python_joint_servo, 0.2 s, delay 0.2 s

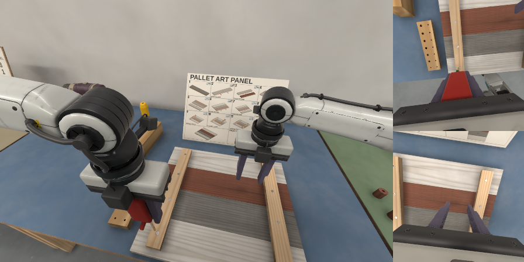R joints 84 41 -85 107 86 -92 -103, 440 -167 88, 0 0 -100, -21 -98 0, 54. L joints 117 35 -107 131 -73 75 81, 304 111 147, -1 -1 -100, -16 -99 1, 42. Torso joints 316. Base. Head 0 40. Camera 155 0 515, 77 0 -64, 0 -100 0
right.servo_j([1.469, 0.719, -1.488, 1.862, 1.501, -1.607, -1.791])
right.gripper.move(0.054)
left.servo_j([2.038, 0.617, -1.863, 2.285, -1.280, 1.315, 1.418])
left.gripper.move(0.042)
torso.move(0.316)
base.move(0.000, 0.000, 0.000)
head.move(-0.001, 0.699)

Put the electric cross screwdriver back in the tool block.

right.servo_j([1.468, 0.720, -1.489, 1.864, 1.499, -1.605, -1.791])
left.servo_j([2.080, 0.716, -1.883, 2.188, -1.220, 1.396, 1.487])
left.gripper.move(0.032)
head.move(-0.002, 0.699)
